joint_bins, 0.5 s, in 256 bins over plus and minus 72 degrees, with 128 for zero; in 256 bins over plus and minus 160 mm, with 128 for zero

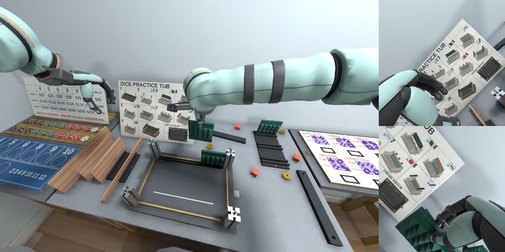R joints 122 32 -90 95 103 -90 119, 516 57 216, -1 -1 -100, 100 1 -1, 4, tips 13 31 105, 20 48 105, 5 47 105. L joints 105 109 -66 125 122 -90 71, 430 333 322, 0 0 -100, -100 0 0, 39, tips 13 -13 104, 20 -65 105, 5 -65 105. Torso joints 209. Base. Camera 169 20 518, 72 17 -67, 20 -98 -3

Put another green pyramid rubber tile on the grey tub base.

137 100 130 104 138 123 134 0 128 128 128 128 128 128 128 128 128 128 128 128 128 128 128 128 125 128 128 128 128 128 128 128 128 128 128 128 128 128
